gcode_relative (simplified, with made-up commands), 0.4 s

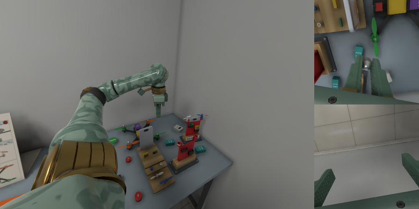R 398 -380 137, 0 0 -100, 0 100 0, 110. L 401 488 211, 0 0 -100, 42 91 -1, 14. Base. Head 60 26. Camera 156 79 502, 45 78 -44, 86 -50 0

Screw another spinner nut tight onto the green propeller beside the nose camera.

T2 G91 G1 X5.3 Y18.1 Z-74.4 A0.3 B0.1 C9.5 S0.0
